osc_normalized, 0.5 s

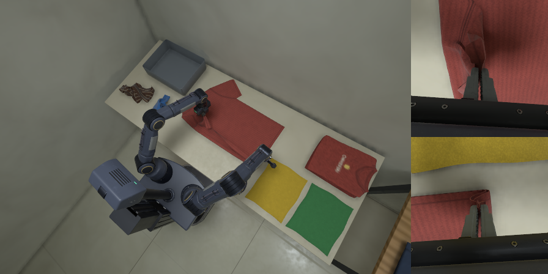R 480 -361 60, -12 0 -99, -99 0 12, 4. L 553 116 133, -9 1 -100, 98 -17 -9, 3. Base. Camera 198 -352 1341, 18 28 -94, 58 -80 -13

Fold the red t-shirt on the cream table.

[0.112, -0.004, -0.087, 0.010, 0.154, 0.000, 0.92, 0.346, -0.011, -0.268, -0.004, -0.004, -0.228, 1.00, 0.000, 0.000, 0.000]
